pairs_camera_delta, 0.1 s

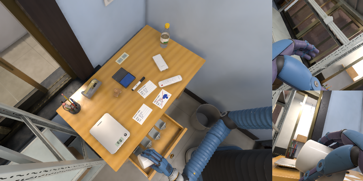R 50 389 878, -84 -16 52, -18 -82 -54, 78, tips 14 -4 145, 23 91 143, 6 88 142, -11 85 138. L 22 474 509, -44 -88 20, 90 -43 9, 116, tips 15 27 139, 23 -111 142, 6 -111 142, -11 -111 137. Camera 1788, -4 -38 -92

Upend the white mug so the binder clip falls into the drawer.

R: position x=+5 y=-4 z=-1 rotation rx=-3.1 ry=-8.0 rz=+4.0 grip=-15 thumb thumb_x=+2 thumb_y=+33 thumb_z=+3 index index_x=-2 index_y=-26 index_z=-3 middle middle_x=+0 middle_y=-14 middle_z=-3 ring ring_x=+0 ring_y=-7 ring_z=-1 | L: position x=+0 y=+0 z=+0 rotation rx=+0.0 ry=+0.0 rz=+0.0
